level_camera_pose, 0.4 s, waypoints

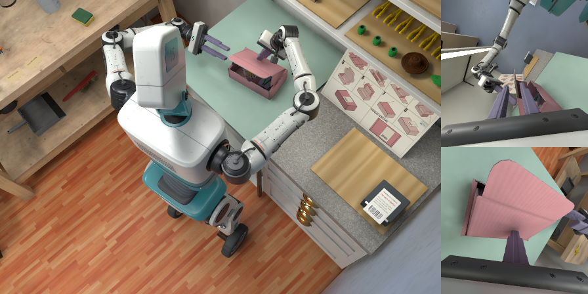R 29 1413 1004, -38 88 28, -80 -46 37, 0. L -117 1365 999, 80 0 -59, -35 80 -48, 30. Base. Camera 1530, -9 92 39, 100 10 0
R507853501462588528420454537000 L471841500580500441465580452030 B500500500

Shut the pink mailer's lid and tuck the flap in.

L478840495581500442464578450000
